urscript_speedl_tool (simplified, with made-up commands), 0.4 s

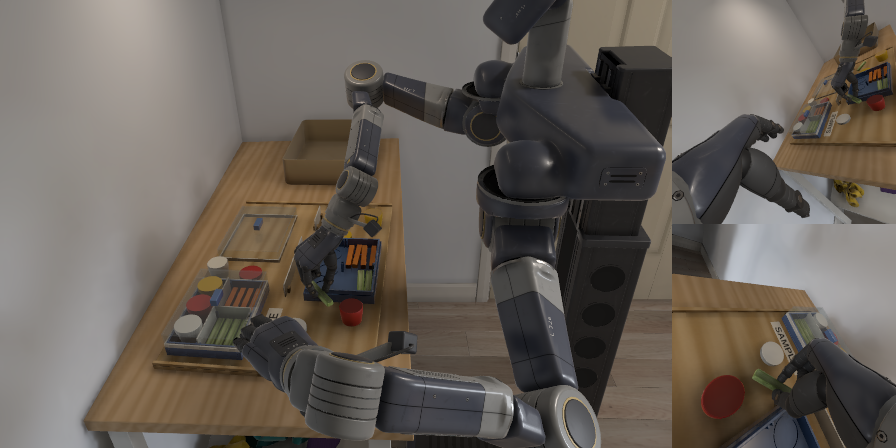R -79 716 896, 0 100 0, -87 0 -50, 4, tips 15 33 124, 16 57 126, 6 45 63, -10 43 56, -22 42 51. L -101 540 507, -21 91 35, 48 41 -78, 96, tips 15 12 123, 21 -106 124, 4 -106 125, -13 -107 122, -28 -104 102. Base. Camera 788, -3 52 85, 100 6 0

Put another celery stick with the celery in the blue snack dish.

right: speedl(in_tool([-0.046, -0.080, 0.000, -0.01, 0.01, 0.70]), a=5)
right: rq_move(255)
right: set_thumb([0.000, 0.000, 0.000])
right: set_index([0.000, 0.000, 0.000])
right: set_middle([0.000, 0.000, 0.000])
right: set_ring([0.000, 0.000, 0.000])
right: set_little([0.000, 0.000, 0.000])
left: speedl(in_tool([0.000, 0.000, 0.000, 0.00, 0.00, 0.00]), a=5)
left: rq_move(0)
left: set_thumb([0.000, 0.000, 0.000])
left: set_index([0.000, 0.000, 0.000])
left: set_middle([0.000, 0.000, 0.000])
left: set_ring([0.000, 0.000, 0.000])
left: set_little([0.000, 0.000, 0.000])
set_base([0.000, 0.000, 0.000])
